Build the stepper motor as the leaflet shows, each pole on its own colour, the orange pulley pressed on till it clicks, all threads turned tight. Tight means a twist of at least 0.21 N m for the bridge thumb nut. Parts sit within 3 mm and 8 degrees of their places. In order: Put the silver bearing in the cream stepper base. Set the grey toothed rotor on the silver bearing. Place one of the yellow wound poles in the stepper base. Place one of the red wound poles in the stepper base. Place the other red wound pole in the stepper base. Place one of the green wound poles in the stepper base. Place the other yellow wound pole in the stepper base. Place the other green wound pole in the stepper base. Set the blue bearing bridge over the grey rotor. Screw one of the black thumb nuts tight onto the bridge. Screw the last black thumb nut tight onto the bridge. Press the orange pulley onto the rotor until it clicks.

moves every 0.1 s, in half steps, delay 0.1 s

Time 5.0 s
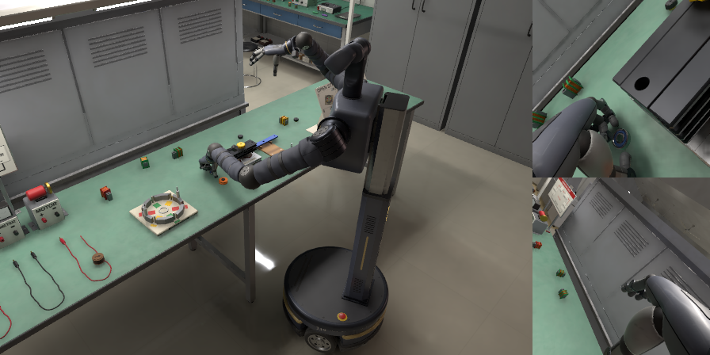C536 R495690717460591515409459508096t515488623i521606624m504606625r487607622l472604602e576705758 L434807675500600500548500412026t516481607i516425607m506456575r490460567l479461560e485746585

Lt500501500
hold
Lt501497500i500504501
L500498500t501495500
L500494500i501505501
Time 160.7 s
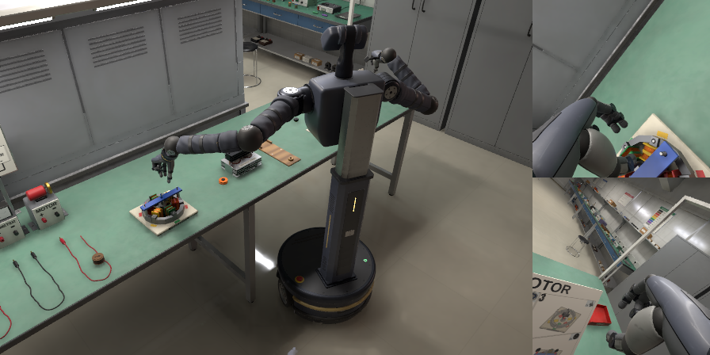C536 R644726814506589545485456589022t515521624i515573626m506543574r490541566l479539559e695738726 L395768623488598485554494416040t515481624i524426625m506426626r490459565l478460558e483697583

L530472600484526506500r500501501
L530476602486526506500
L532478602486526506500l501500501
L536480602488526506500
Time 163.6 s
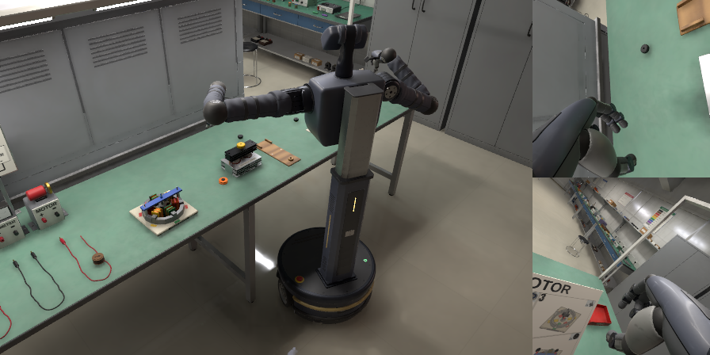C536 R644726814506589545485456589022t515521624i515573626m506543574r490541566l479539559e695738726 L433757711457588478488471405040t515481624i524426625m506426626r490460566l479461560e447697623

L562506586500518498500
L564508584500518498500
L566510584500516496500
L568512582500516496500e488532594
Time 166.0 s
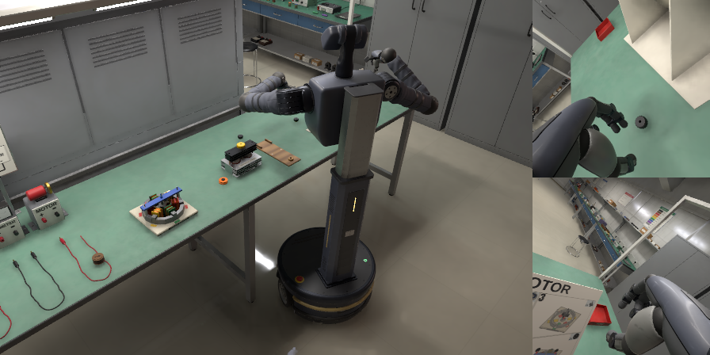C536 R644726814506589545485456589022t515521624i515573626m506543574r490541566l479539559e695738726 L535783803494600500428496431040t515481624i524426625m506426626r490460566l479461560e483733720

L532512518500504492500
L514504506502502496500
L502500502502500498500
hold
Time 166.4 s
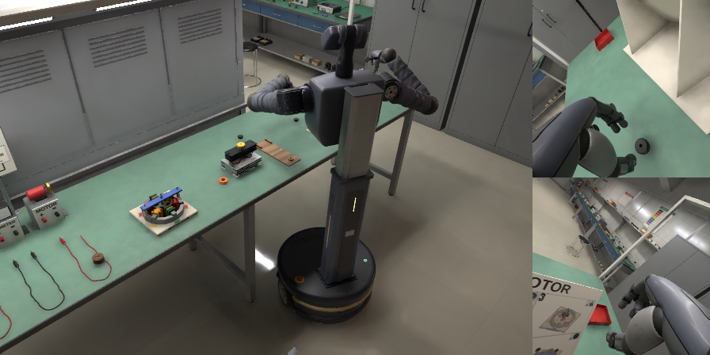C536 R644726814506589545485456589022t515521624i515573626m506543574r490541566l479539559e695738726 L542786807499600500426499432040t515481624i524426625m506426626r490460566l479461560e487735722

hold
L502516500
L502534500
L500546500
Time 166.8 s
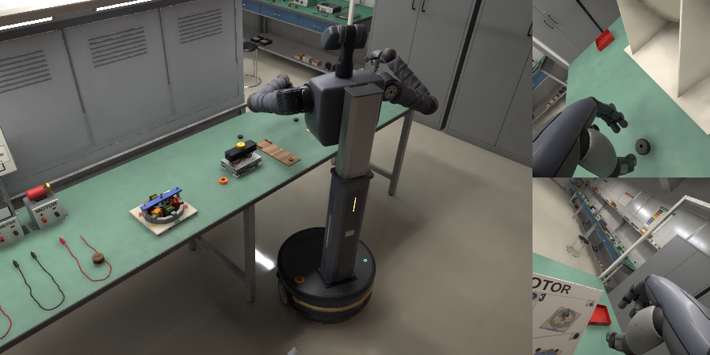C536 R644726814506589545485456589022t515521624i515573626m506543574r490541566l479539559e695738726 L542788807500600500426500432040t515481624i524426625m506426626r490460566l479461560e488736721

L500550500
L500544500
L500538498
L500526500
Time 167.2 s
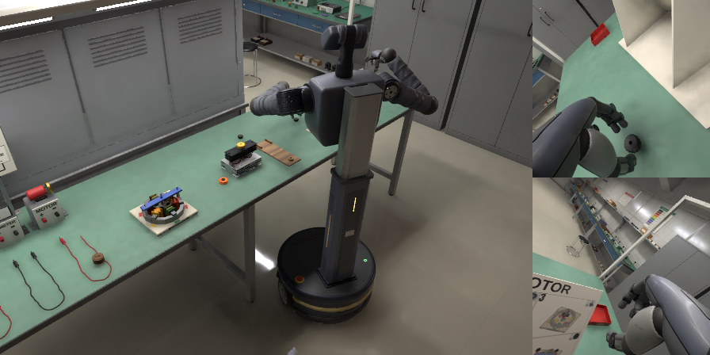C536 R644726814506589545485456589022t515521624i515573626m506543574r490541566l479539559e695738726 L542798807500600500426500432040t515481624i524426625m506426626r490460566l479461560e491740721

L500518500
hold
hold
hold
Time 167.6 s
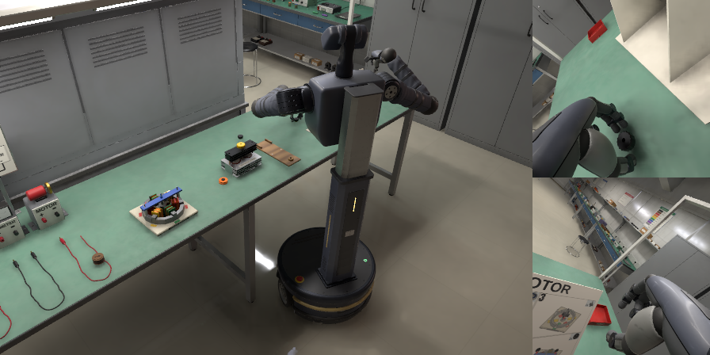C536 R644726814506589545485456589022t515521624i515573626m506543574r490541566l479539559e695738726 L542801807500600500426500432040t515481624i524426625m506426626r490460566l479461560e492741720

hold
L500502500t500496500i500505500m500505500
Lt500495500m500506500
Li500505500m500506500
Lt500496500i500506500m500506500
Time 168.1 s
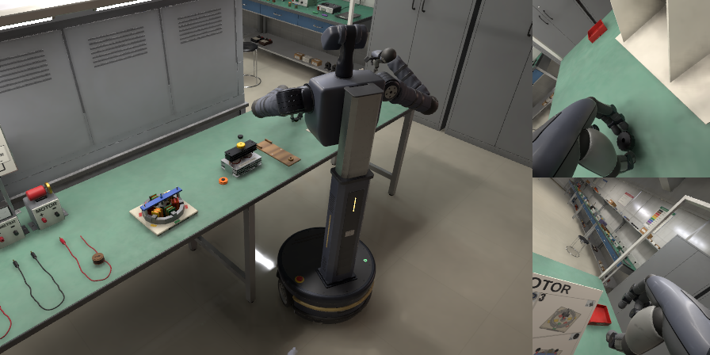C536 R644726814506589545485456589022t515521624i515573626m506543574r490541566l479539559e695738726 L542802807499600500426500432032t515477624i524430626m506431626r490460566l479461560e492741720

Lt500496500i500505500m500506500
Lt500496500i500506500m500506500
Lt500501500i500506500m500506500
Lt500495499i500502499m500502499
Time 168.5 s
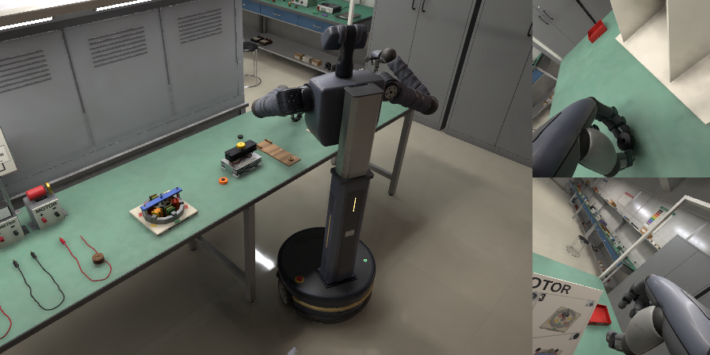C536 R644726814506589545485456589022t515521624i515573626m506543574r490541566l479539559e695738726 L542802807500600500426500432023t515475625i524436626m506437626r490460566l479461560e492741720

Lt501486497i499504498m500504497r500500498l500500498
Lt502478494i498507497m500506496r500500497
L498492500i498509497m500508496l501500497
L500482500t502480494i498511497m500510496r500500497
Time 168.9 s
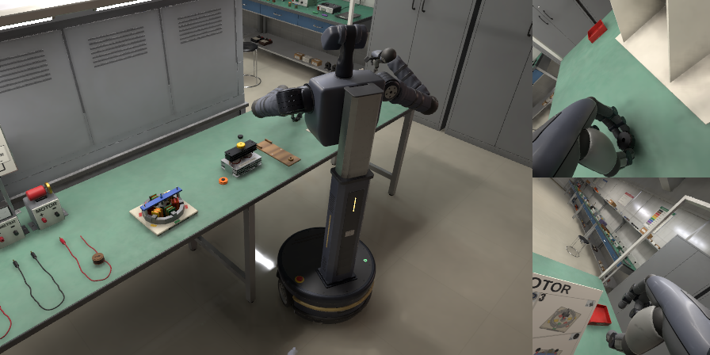C536 R644726814506589545485456589022t515521624i515573626m506543574r490541566l479539559e695738726 L542802807499600500426500432021t515473624i524436625m506437625r490460564l479460558e492741720

L500470500r500500497l501499498
L496460498502498498500l500500498
L480452490516492498500r500500497l500500498e442490472
L462446480534484498500e414500444
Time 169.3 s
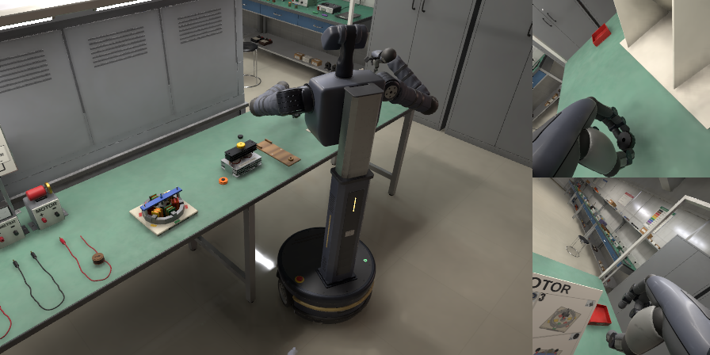C536 R645726814505589545485456589022t515521624i515573626m506543574r490541566l479539559e695738726 L541793807500600505428504430021t515473624i523436625m507438625r490460560l479460555e486739718

L444436470546478496500t501480494i499511497r500499497l500499498e404514418
L436426464550474494500
L434420464544472492500r500499498l500499498
L434418468532470490500
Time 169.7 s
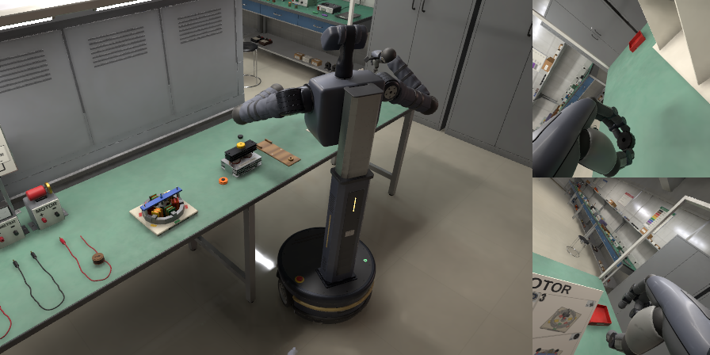C536 R644725814506589545485456589022t515521624i515573626m506543574r490541566l479539559e695738726 L529779801500593536441529425020t515473624i524436626m507438625r490459558l478459553e470742704

L432418472518470492500
L430420472508470494500t502480494r500499499l500499499
L430420472504472494500
L430420470502472494500
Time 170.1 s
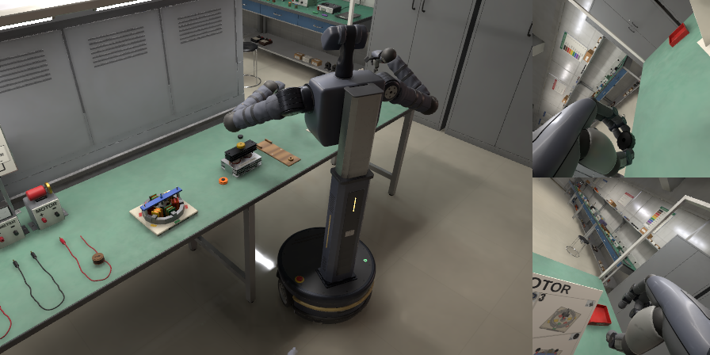C536 R644726814506589545485456589022t515521624i515573626m506543574r490541566l479539559e695738726 L512758795495588547463542417020t515473624i524437626m507438625r490458556l478458551e460743688

L430420470502472494500m499509497r500498500
L430422470502472494500
L428424470498472494500
L428424470494472494500
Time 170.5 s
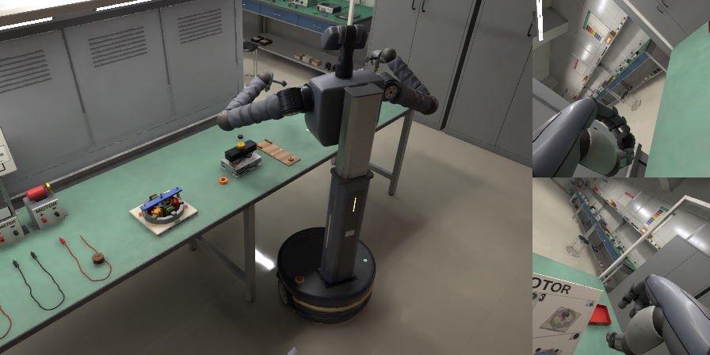C536 R644726814506589545485456589022t515521624i515573626m506543574r490541566l479539559e695738726 L496741788489588546484544412020t515473624i524436626m506438625r490457556l478458551e453736682

L430428470496474494500
L436436470500476496500e478462478
L446454472502480496500e480470472
L458470478504486496500
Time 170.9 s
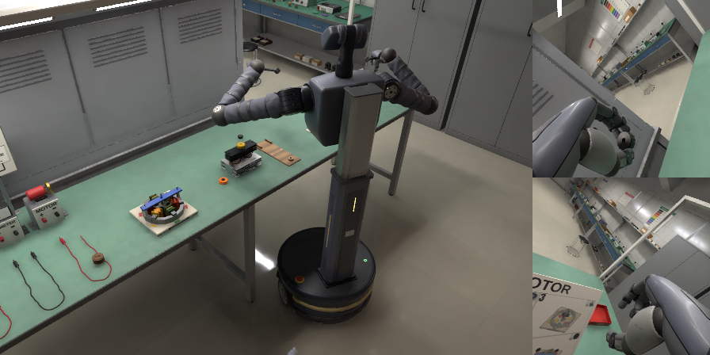C536 R644726814506589545485456589022t515521624i515573626m506543574r490541566l479539559e695738726 L482727781485589543502544410020t515473624i524436626m506438625r490456556l478458551e449728677

L476486488
hold
hold
hold
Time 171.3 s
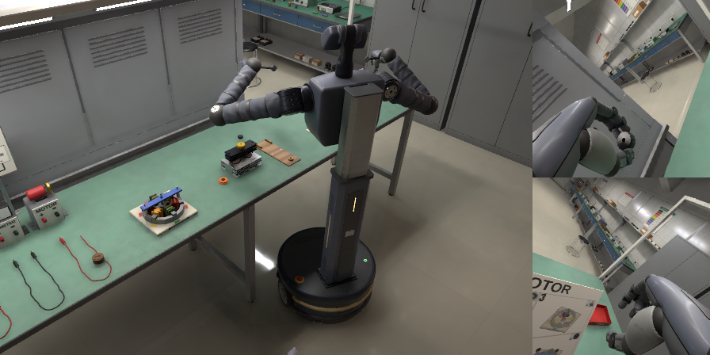C536 R644726814506589545485456589022t515521624i515573626m506543574r490541566l479539559e695738726 L478726780484589544505545411020t515473624i524436626m506438625r490456556l478458551e448727675

hold
B494500495
B484500485
B473501473
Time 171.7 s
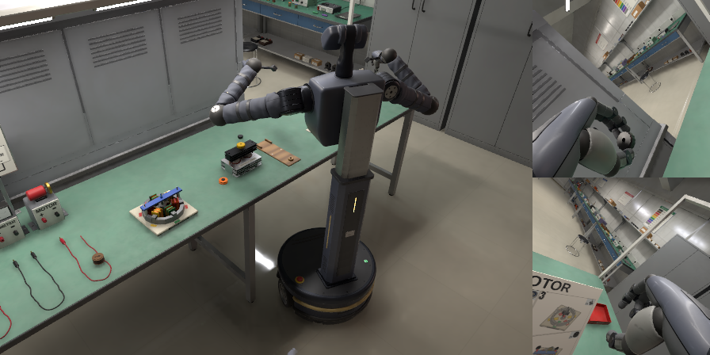C536 R646726813506589545486457589022t515521624i515573626m506543574r490541566l479539559e696738725 L480726780485589544504545411020t515473624i524436626m506438625r490456556l478458551e448727675

R508496490 B462501463
B453502456
L504496496 B446502449
R500496496 B440503444
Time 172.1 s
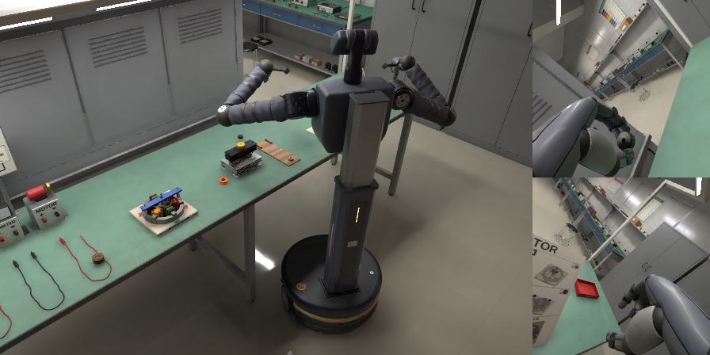C536 R674726781512589544498456590022t515521624i515573626m506543574r490541566l479539559e710738686 L505726773491589546491545411020t515473624i524436626m506438625r490456556l478458551e458728673

B436503441
B435504439
R500498496 L500498496 B436504439
B438504442
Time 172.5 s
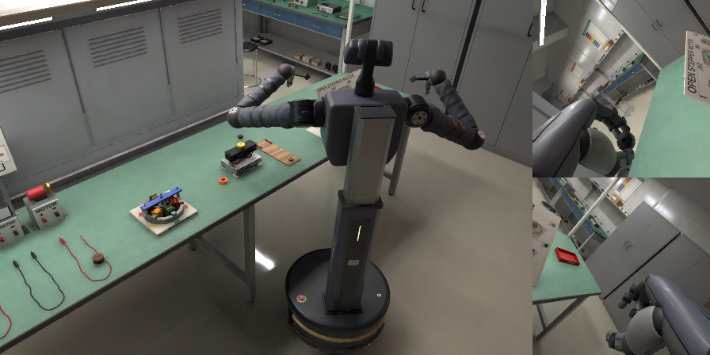C536 R700726740519589541513456589022t515521624i515573626m506543574r490541566l479539559e719738648 L531725760499589546477545414020t515473624i524436626m506438625r490456556l478458551e467728670

B442503448
L496502502 B448503454
B456502460
R498502504 Lt503480494i498511496 B466501469
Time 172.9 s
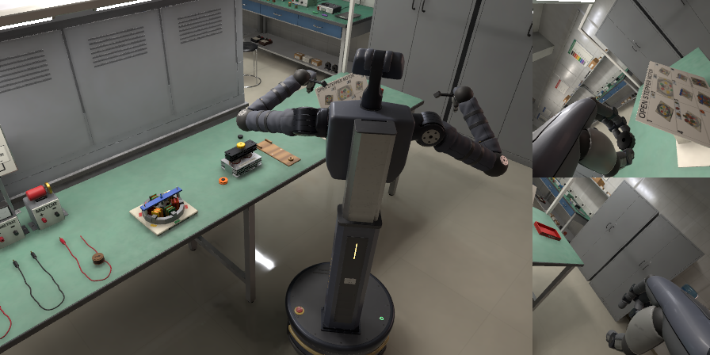C536 R719725692526589537528456585022t515521624i515573626m506543574r490541566l479539559e721739591 L557725740507588546462545419020t515473624i524436626m506438625r490456556l478458551e480728663

R498502508 B477501479
L496504508 B488501488
L496504506 B494501499
B490501511
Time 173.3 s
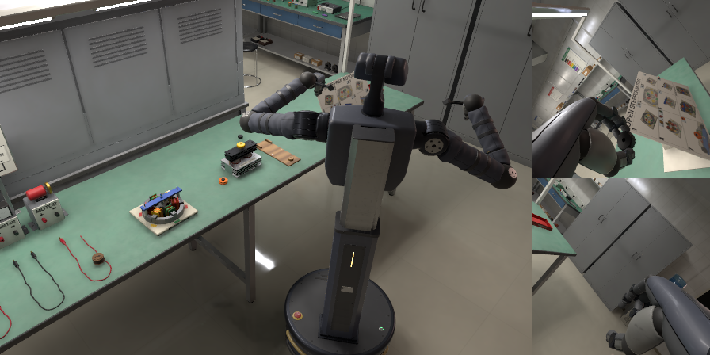C536 R722726681527589536532456584022t515521624i515573626m506543574r490541566l479539559e721738579 L561725735508588546459545421020t516473624i524437625m506438625r490456556l478458551e481727660

R498500502 B480500523
R496496494 L496496492 B468500537
B458499550
L494496492 B450498560
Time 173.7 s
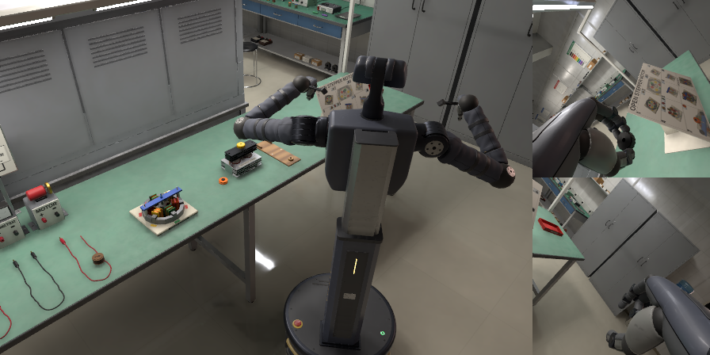C536 R710726681524589538524456587022t515521624i515573626m506543574r490541566l479539559e718738579 L545726719504589546466545417020t516473624i524437625m506438625r490456556l478458551e472727637

R498498498 L496498496 B443497568
R498500502 B438496572
B435495576
B434495576
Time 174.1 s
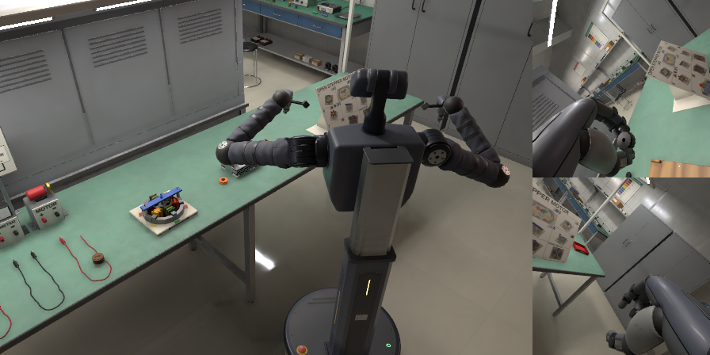C536 R682726677516589542505456590022t515521624i515573626m506543574r490541566l479539559e713738580 L513726680495589546485545412020t516473624i524437625m506438625r490456556l478458551e460727584

B435495573
L502500500500498500500 B438495570
B443495564
R502502502 L502500504 B450496555
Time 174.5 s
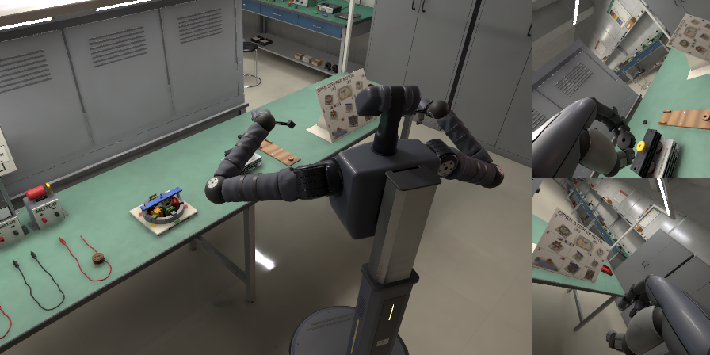C536 R657725667506589545485456589022t515521624i515573626m506543574r490541566l479539559e707738580 L491726633485588544505545411020t516473624i524437625m506438625r490456556l478458551e460727529

R502502502 B458497544
L502502506 B467498534
R502504504 L502502506 B477498523
B489499511
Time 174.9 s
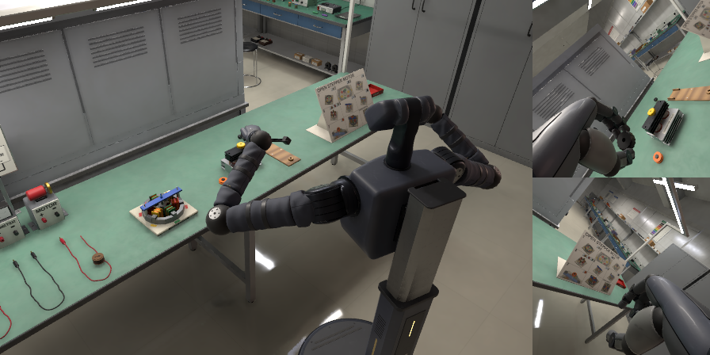C536 R645725659501589546475456586022t515521624i515573626m506543574r490541566l479539559e705738578 L484725607479588542515545412020t516473624i524437625m506438625r490456556l478458551e465728500

R502504504 L500502508 B500499504
B510499509
B520499520
R494500504 L496502502 B529500532
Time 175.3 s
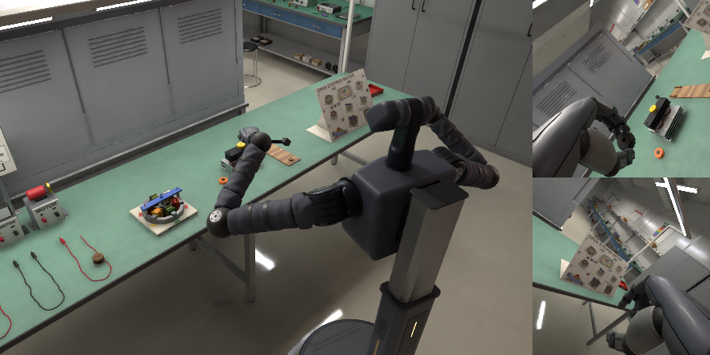C536 R641726663500589546474456586022t515521624i515573626m506543574r490541566l479539559e702739583 L481725608478588541517545412020t516473624i524437625m506438625r490456556l478458551e463728501

B537500543
L492504500 B545501550
R496502504 B552502555
R496502504 B557503561
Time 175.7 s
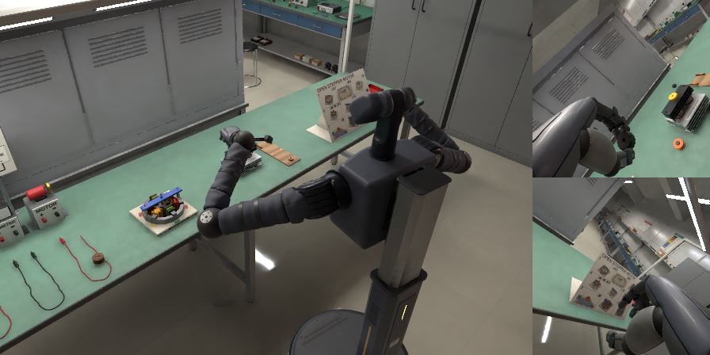C536 R609725684494589545463456582022t515521624i515573626m506543574r490541566l479539559e680738612 L457725608473588538528545415020t516473624i524437625m506438625r490456556l478458551e454728499

B562504565
Lt501480494m499508497 B566504568
B568505568
B568505569
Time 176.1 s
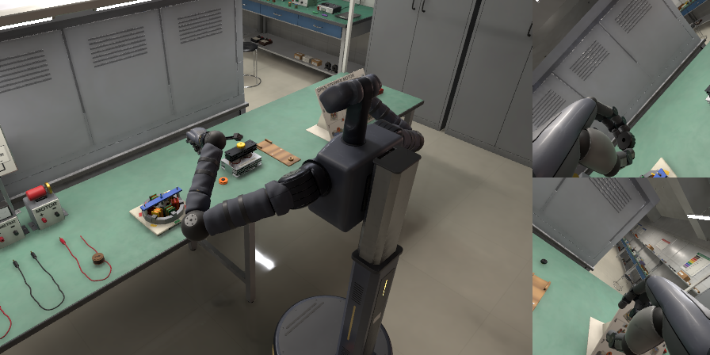C536 R557726707485589543447456573022t515521624i515573626m506543574r490541566l479539559e641738650 L424726602466589532544545422020t515473624i524437625m506438625r490456556l478458551e442728495

B567505567
L500498496 B565505563
B562504560
B557504554
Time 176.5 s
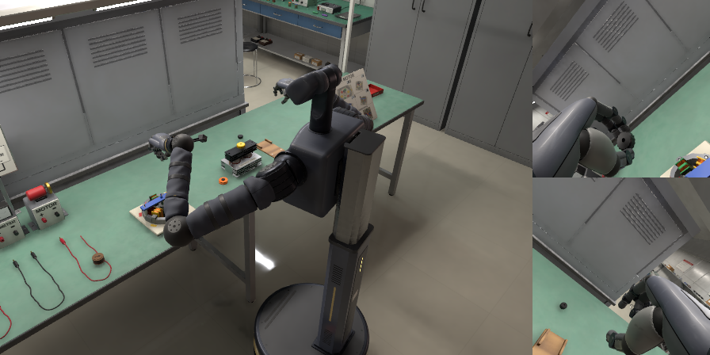C536 R501726719477589539434456561022t515521624i515573626m506543574r490541566l479539559e595738680 L391726590461589525559545433020t515473624i524437625m505438625r490456556l478458551e431727488

B551503548
B544503541
B536502533
R506498498 L504498500 B527502524
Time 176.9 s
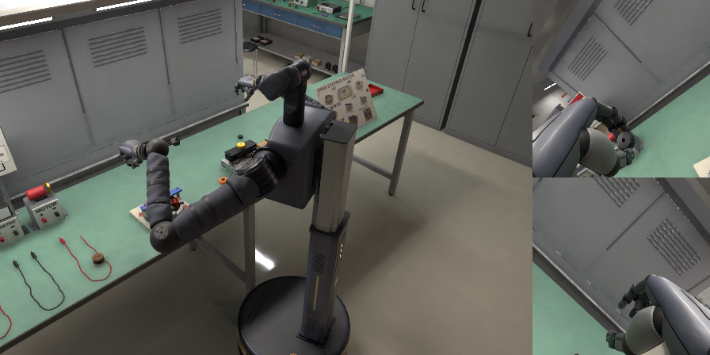C536 R462726720472589535426457551022t515521624i515573626m506543574r490541566l479539559e561738695 L370726578458589519567545441020t515473624i524437625m505438625r490456556l478458551e424727482

B518502515
R508498500 L506496502 B509501507
L506496502500502502500
L506496500
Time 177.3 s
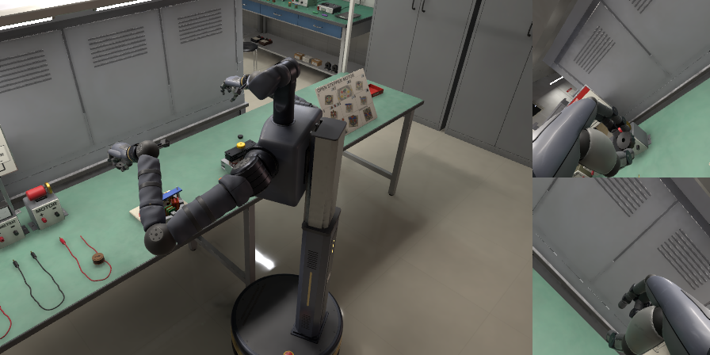C536 R453726720471589535425456549022t515521624i515573626m506543574r490541566l479539559e552738697 L365726576457589518569545443020t515473624i524437625m505438625r490456556l478458551e422728481

hold
hold
hold
hold
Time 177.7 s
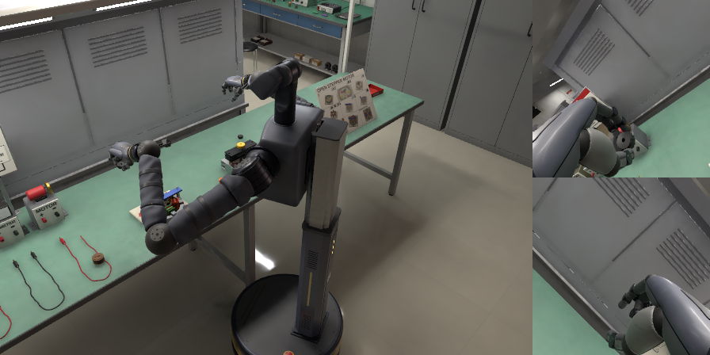C536 R454726720471589535425456549022t515521624i515573626m506543574r490541566l479539559e553738697 L366726576457588519568545443020t515473624i524437625m505438625r490456556l478458551e422728481

hold
B500500500
Rt500498501i500503501m500500502
Rt500490502i501512502m499501515
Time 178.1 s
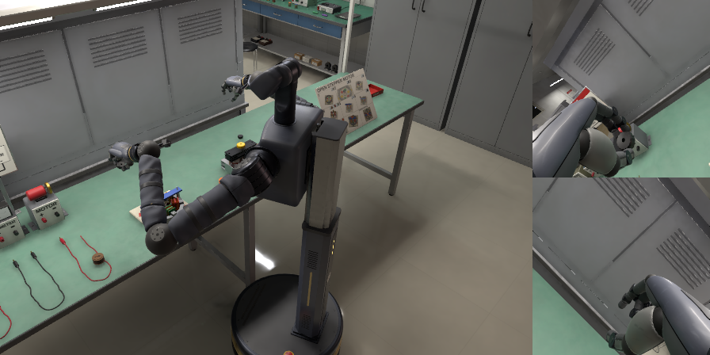C536 R454726720471589535425456549022t515520624i515573626m506543574r490541566l479539559e553738697 L366726575457588519568545443020t515473624i524437625m505438625r490456556l478458551e422728481

Rt500479501i502522501m498518538
Rt500473498i505524498m498550545
Rt500478497i504519497m500558531
Ri506511497m502539510
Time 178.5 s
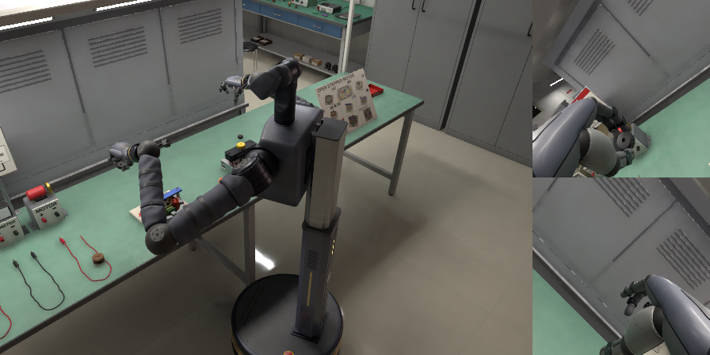C536 R454726720471589535425456549076t515496625i519598626m504576622r490541566l479539559e553738697 L366726575457588519568545443020t515473624i524437625m505438625r490456556l478458551e422728481

Rm502519501
hold
Rt500501500i501497501m500498500
R502506514t500509501i500485501m500489499 L506508504500498496500
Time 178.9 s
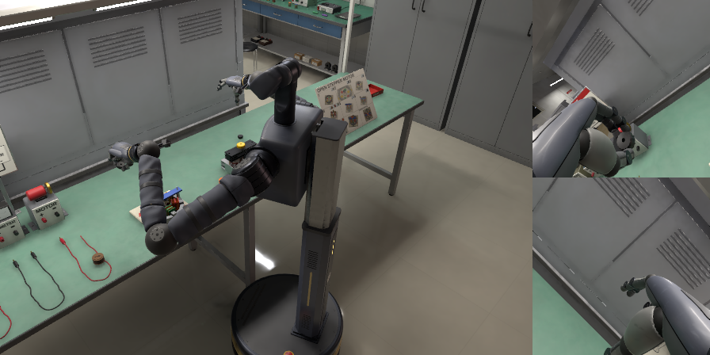C536 R454726720471589535425456549096t515488623i524605624m506605626r490541566l479539559e553738697 L366726575457588519568545443020t515473624i524437625m505438625r490456556l478458551e422728481

R502514532498502498500t500516501i500484501m500489499 L514520512500492490500
R504534548498504498500t500515501i500488500m500488500 L518542518500488486500
R508554558500506500500t500513500i500488500m500487500 L518564520500484482500
R510570558502506500500t500513500i500487500m500488500 L516580520500482478500
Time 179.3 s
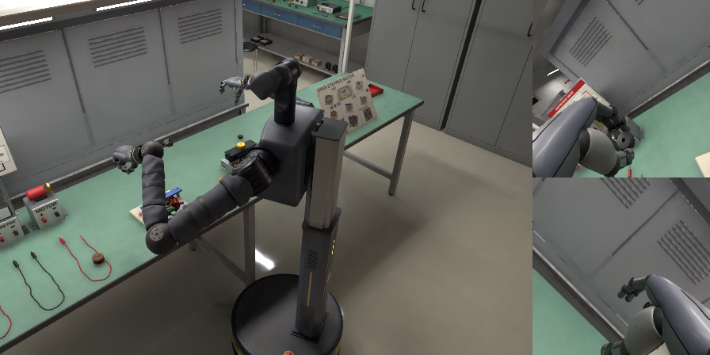C536 R455733730472590535426457552066t515506625i523586625m506588625r490541566l479539559e554742694 L370735579465592515577538449020t515473624i524437625m505438625r490456556l478458551e421732486

R510578554502506500500t500513500i500488500m500488500 L516586520498480476500
R510582550502506498500t500503500i500499500m500499500 L516584520496482476500
R512586548500506496500i500499500m501500500 L514580520494482474500
R512588546498506496500t500503500i500498500m500496500 L512568518490484474500
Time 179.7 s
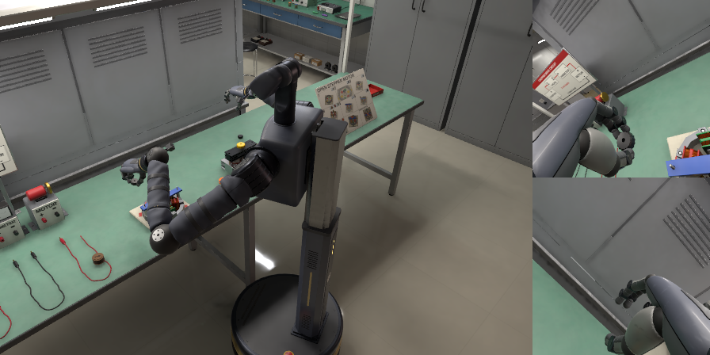C536 R457751741476590536427458555050t515514625i523578625m506581625r490541566l479539559e557750688 L374754583481598509589521460020t515473624i524437625m505438625r490456556l478458551e421740494

R512588546496506496500t500504500m500495500 L510554516490488474500
R512582542490504492500t500504500m500495500 L508538514490492476500e488502534
R510572538480504488500t500506499i500496500 L508528512492494482500
R508560534474504484500t500501500i500499500m500500501 L506524508494496490500
